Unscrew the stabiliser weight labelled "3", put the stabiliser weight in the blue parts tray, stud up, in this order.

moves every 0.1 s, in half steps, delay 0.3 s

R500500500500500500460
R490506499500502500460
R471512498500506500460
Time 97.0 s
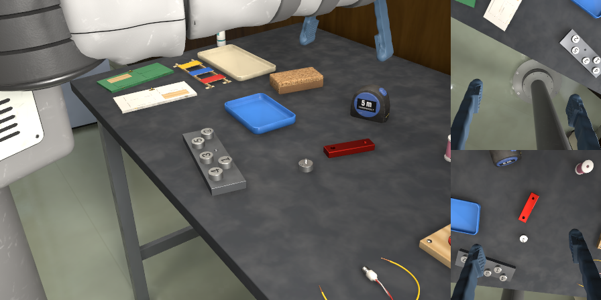C531 R541573443500600500575500434124e550515360 L436552465500600500575500434124e366511503

R443526495500514500500
R415538493500522500460
R393548491500526500460
R378554491500530500460
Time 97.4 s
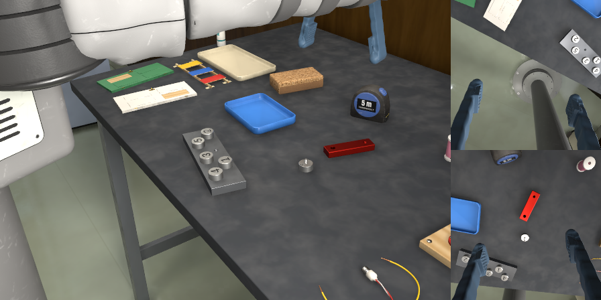C531 R539574443500600500574500432103e550516360 L436552465500600500575500434124e366511503

R372556491499532502472
R368558490499532502500
R368558490499532502500e483520547
R368558488499532502500
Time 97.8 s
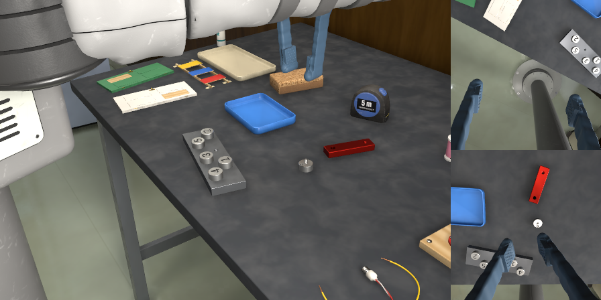C531 R521582441501600500563500422031e549516362 L436552465500600500575500434124e366511503

R376562490499530502500
R388566492501528502500
R411570492501524502500
R437568495502522501500
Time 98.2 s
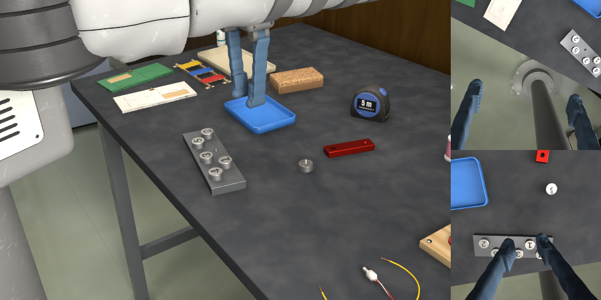C531 R499592440501600500547499412031e546519370 L436552465500600500575500434124e366511503

R457562496500516500500
R473550499500512500500
R484534500
hold
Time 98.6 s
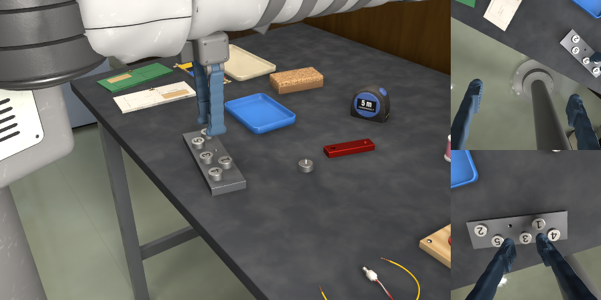C531 R485603438500600500534500406031e542524378 L436552465500600500575500434124e366511503

R498506499502502501500
hold
hold
hold
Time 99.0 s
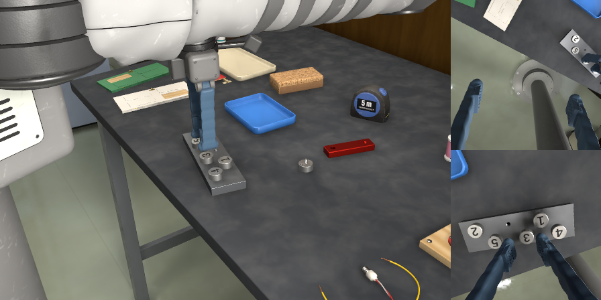C531 R482609438500600500530500405031e540528380 L436552465500600500575500434124e366511503

R502514499500500500486
R502530499e499528496
R503538497
R501536498500498500500
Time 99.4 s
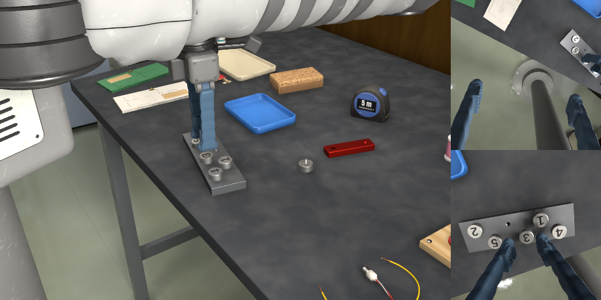C531 R482609438500600500530500404031e540528380 L436552465500600500575500434124e366511503

R501528498500490500500
R500522500500476500500
R500512500500438500500
R501512498500398500500
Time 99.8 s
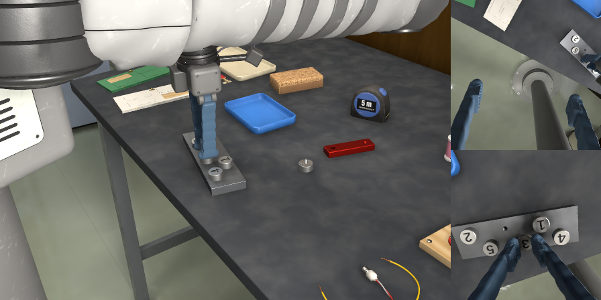C531 R483615438500600500530500405017e540532379 L436552465500600500575500434124e366511503

R501512498500370500500e496536491
R502512499500356500500e497540489
R502512499500354500500e497542489
R504512501500352500500e494538490
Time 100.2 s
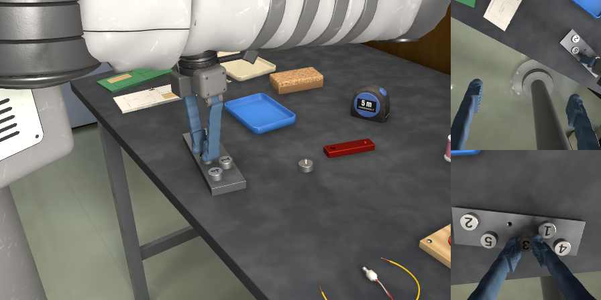C531 R482615438500600500563500422017e540535379 L436552465500600500575500434124e366511503

R504512501500352500500e494538490
R503512503500352500500e494538490
R501512502500352500500e493538490
R501510502500352500500e493538490
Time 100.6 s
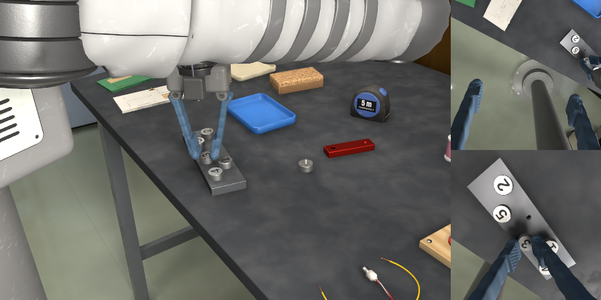C531 R482615437500600500600500494017e540540377 L436552465500600500575500434124e366511503

R499510502500352500500
R499510502499354502500
R499510502499354502500
R498510499499354502500e491540489
